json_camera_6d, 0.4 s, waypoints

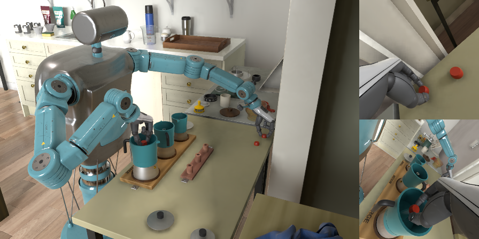R -130 77 1173, 2 90 43, 65 -34 68, 11, tips 16 29 125, 15 66 126, 7 45 63. L 392 68 1500, 2 90 43, -91 -17 39, 8, tips 15 -31 124, 15 -63 125, 7 -45 62. Base. Camera 740, -2 -90 -44
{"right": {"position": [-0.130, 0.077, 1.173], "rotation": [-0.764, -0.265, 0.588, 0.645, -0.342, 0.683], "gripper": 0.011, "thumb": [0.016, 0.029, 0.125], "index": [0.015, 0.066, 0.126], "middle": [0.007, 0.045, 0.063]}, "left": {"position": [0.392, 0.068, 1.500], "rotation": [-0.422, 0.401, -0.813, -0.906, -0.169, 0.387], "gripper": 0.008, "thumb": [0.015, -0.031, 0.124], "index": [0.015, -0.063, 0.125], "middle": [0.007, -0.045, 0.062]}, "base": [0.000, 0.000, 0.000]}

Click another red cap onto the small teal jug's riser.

{"right": {"position": [-0.130, 0.064, 1.167], "rotation": [-0.764, -0.266, 0.588, 0.645, -0.342, 0.683], "gripper": 0.009, "thumb": [0.015, 0.032, 0.124], "index": [0.015, 0.063, 0.126], "middle": [0.007, 0.044, 0.074]}, "left": {"position": [0.392, 0.068, 1.500], "rotation": [-0.422, 0.401, -0.813, -0.906, -0.169, 0.387], "gripper": 0.000, "thumb": [0.016, -0.039, 0.121], "index": [0.017, -0.055, 0.122], "middle": [0.007, -0.045, 0.062]}, "base": [0.000, 0.000, 0.000]}
